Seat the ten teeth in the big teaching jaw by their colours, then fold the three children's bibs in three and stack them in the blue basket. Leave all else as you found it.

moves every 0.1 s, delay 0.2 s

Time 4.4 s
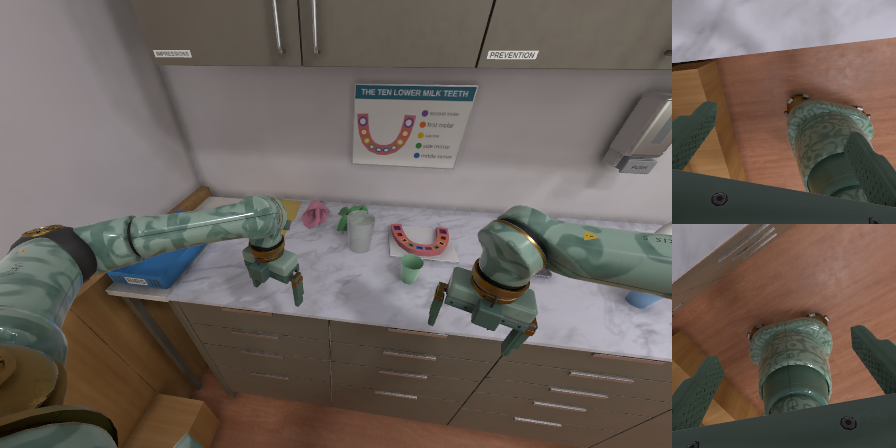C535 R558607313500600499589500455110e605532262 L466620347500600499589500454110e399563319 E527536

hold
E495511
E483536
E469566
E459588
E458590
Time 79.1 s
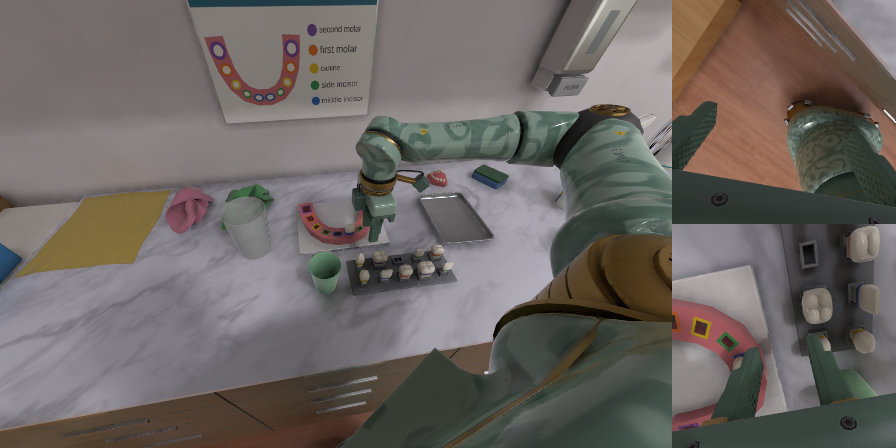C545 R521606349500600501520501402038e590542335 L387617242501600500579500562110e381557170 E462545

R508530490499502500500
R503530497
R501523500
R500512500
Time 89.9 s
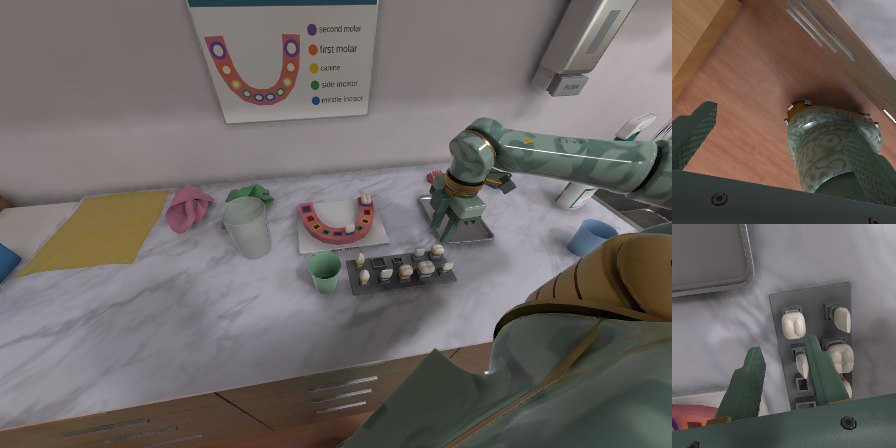C545 R560608349500600501520501402034e618543306 L386617242501600500579500562110e381557171 E462545

R501525499
R500513499
hold
hold
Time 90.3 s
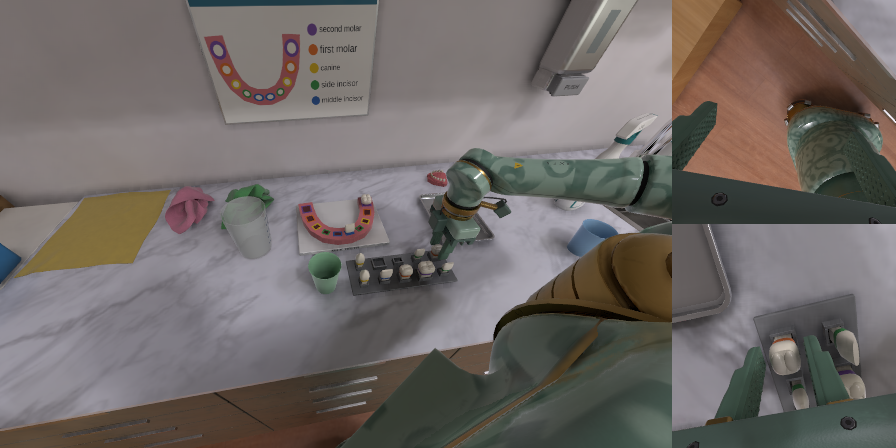C545 R562620348500600500515500401034e618544306 L387617242501600500579500562110e381557170 E462545

hold
hold
R500500500500500500492
hold
R500500500500500500492
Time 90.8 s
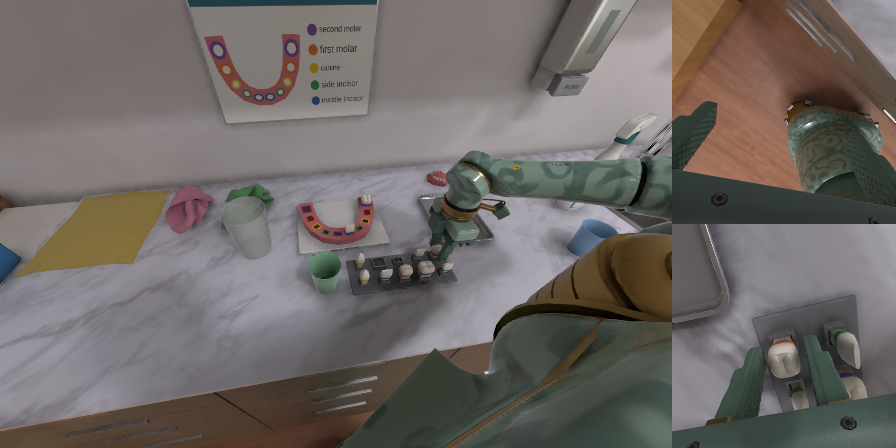C545 R562620348500600500515500401026e618544306 L387617242501600500579500562110e381557170 E462545

hold
R501499500500500500492
hold
hold
R500500499
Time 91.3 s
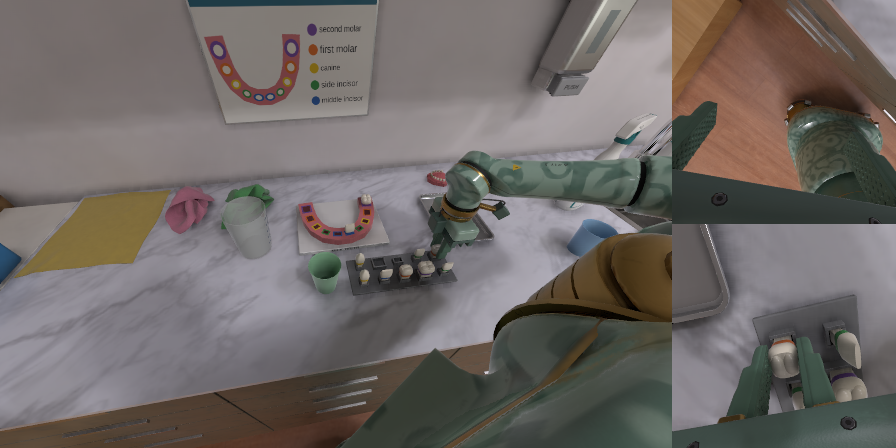C545 R562620348500600500515500401022e618544306 L387617242501600500579500562110e381557170 E462545

hold
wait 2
R500490500
R500479500
R500469500
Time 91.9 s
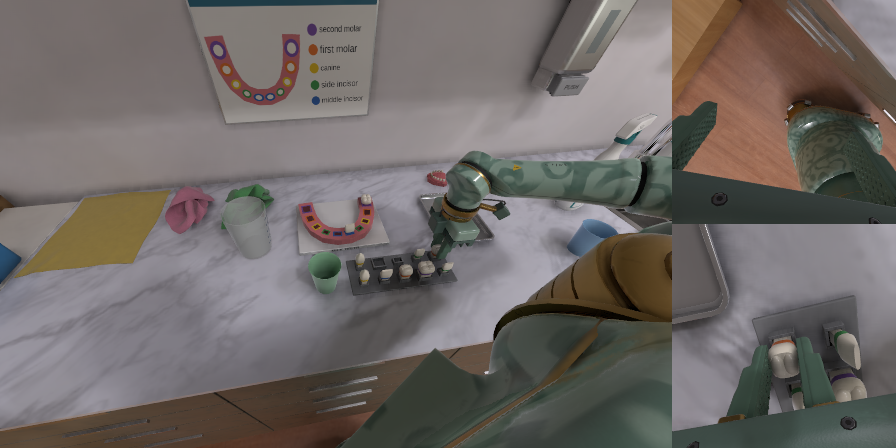C545 R562620347500600500515500401022e618544306 L387617242501600500579500562110e381557170 E462545

R499463500500499500500
R496464504500495500500e499500502
R491471508500491499500
R486484513500487499500
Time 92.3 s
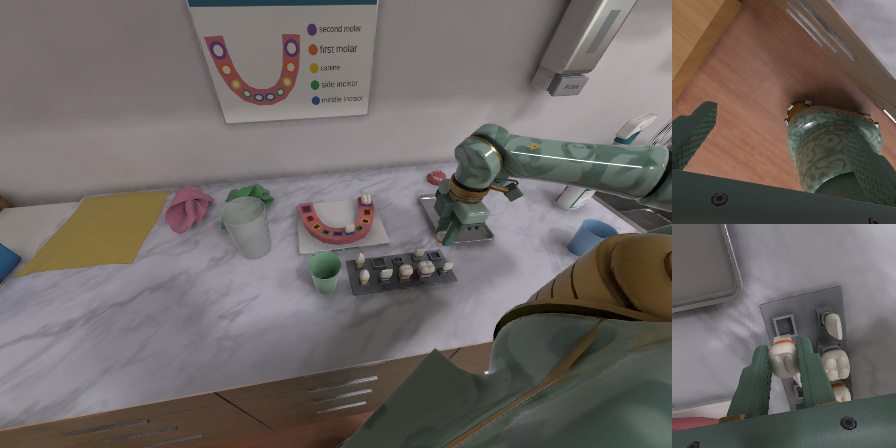C545 R561605348499600500518501402022e619543304 L386617242501600500579500562110e381557171 E462545

R483494515499484500500
R482499516500483500500
R482500516501482500500
R482500515500482500500
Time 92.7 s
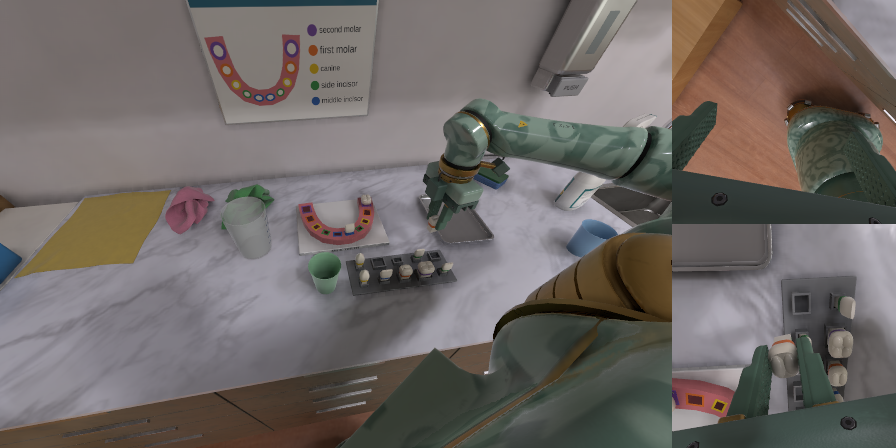C545 R555601353500600500536500407022e615542310 L386617242501600500579500562110e381557170 E462545

R482499516500483500500
R482499516501483500500
R482499516501482501500
R482499516500482500500
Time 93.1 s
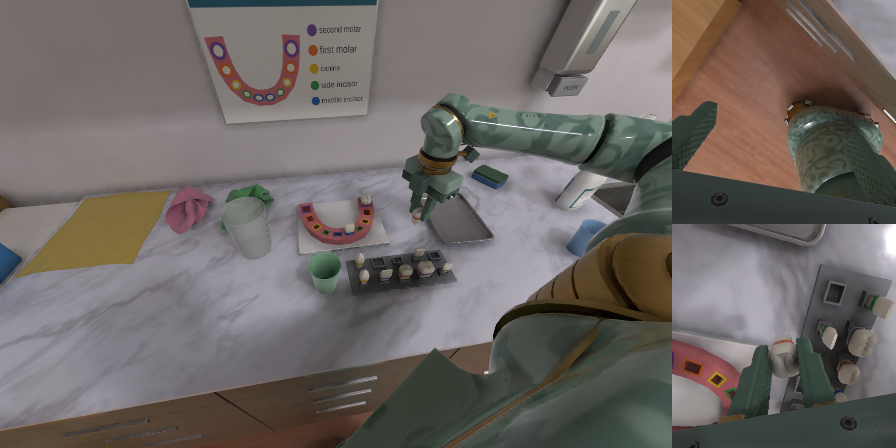C545 R547601361500600500562500421022e607541321 L386617242501600500579500562110e381557170 E462545

R482500515500483500500
R482500515500483500500
R483499516500483500500
R483499516501482500500
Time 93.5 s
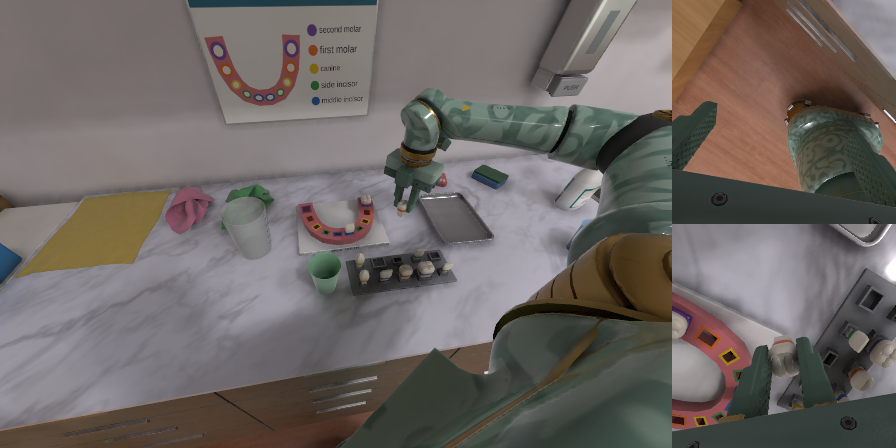C545 R539601368500600500580500440022e599541328 L386617242501600500579500562110e381557170 E462545

R482499516501482500500
R482499516500483500500
R482499516500483500500e481495512
R482500516501483500500
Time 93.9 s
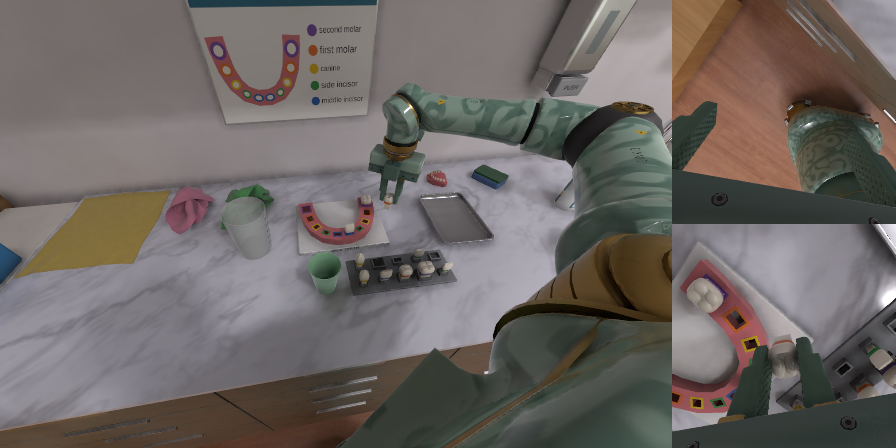C545 R532601374500600500592500460022e593540333 L386617242501600500579500562110e381557171 E462545

R483501516501483500500
R485509513500485500500
R488519510500488500500
R494523506501493500500
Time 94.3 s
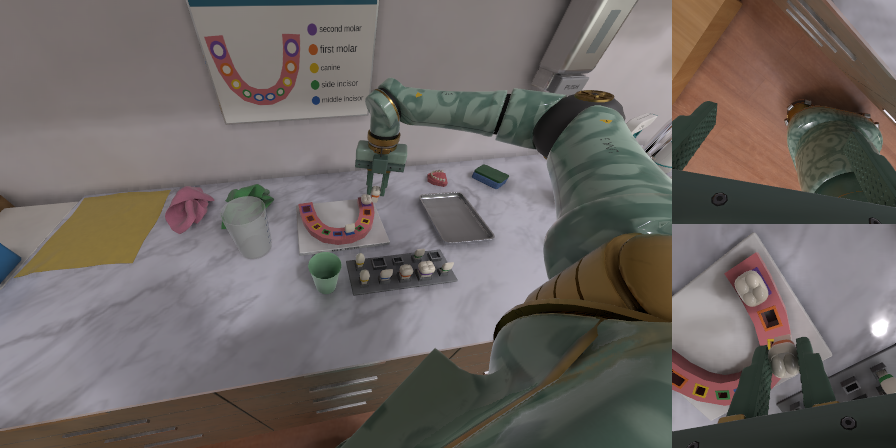C545 R524602382500600500599500487022e582539339 L387617242501600500579500562110e381557170 E462545

R498521502
R500512499
R501504499
hold
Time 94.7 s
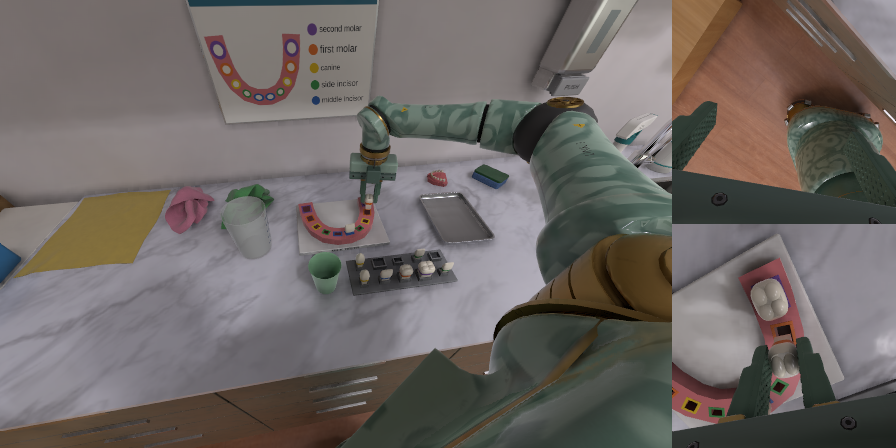C545 R522610383500600500600500493022e579541340 L387617242501600500579500562110e381557170 E462545

hold
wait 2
R499501500500501500500
R498503500500502500500
R498506499500502500500
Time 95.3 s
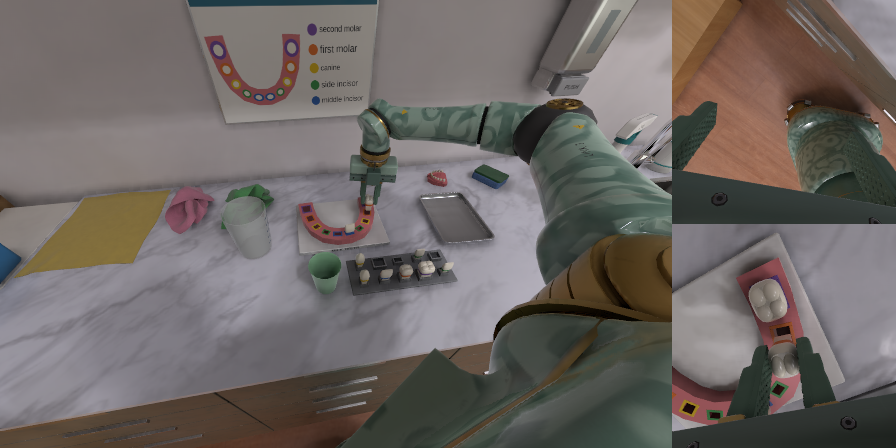C545 R522611383500600500600500492022e579542341 L387617242501600500579500562110e381557170 E462545

R500507499
R500507499
R500506500
R500505500
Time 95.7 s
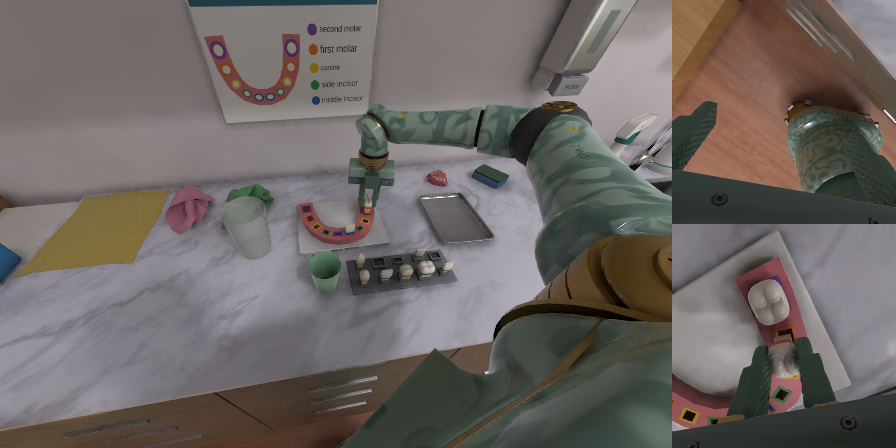C545 R522614383500600500600500491022e579543341 L387617242501600500579500562110e381557170 E462545

R500505500
hold
hold
R500499499500500501500
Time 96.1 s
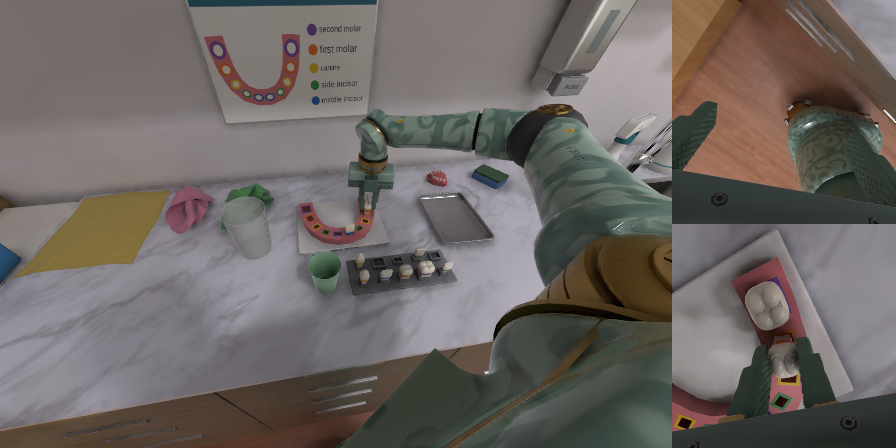C545 R522616383500600500600500491022e578544341 L387617242501600500579500562110e381557170 E462545

hold
hold
R500502500
R500505500
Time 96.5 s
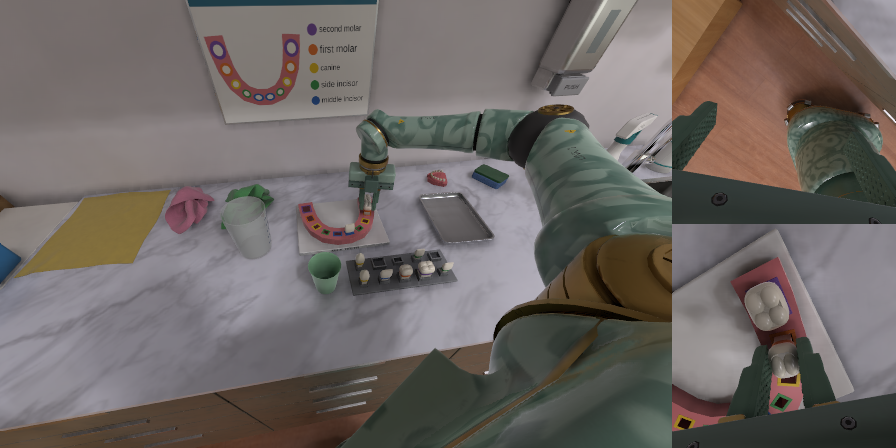C545 R522616383500600501600500491022e579544341 L387617242501600500579500562110e381557170 E462545

R500507500
R500507500
R500506500
R500504500
